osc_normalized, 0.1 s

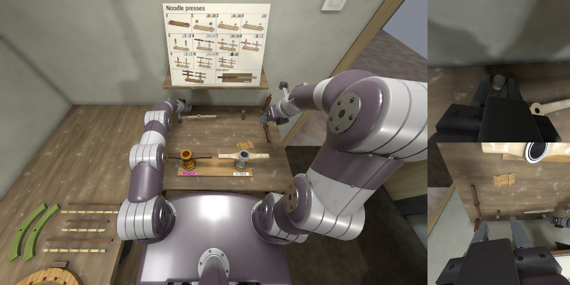R 451 -240 271, 42 9 -90, -21 98 0, 49. L 770 185 42, 69 -19 -70, -26 -97 0, 38. Base. Head 0 57. Camera 13 0 758, 54 0 -84, 0 -100 0

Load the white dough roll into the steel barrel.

[0.000, 0.000, 0.000, 0.000, 0.000, 0.000, -0.05, 0.000, 0.000, 0.000, 0.000, 0.000, 0.000, 0.19, 0.000, 0.000, 0.000, 0.000, 0.000]
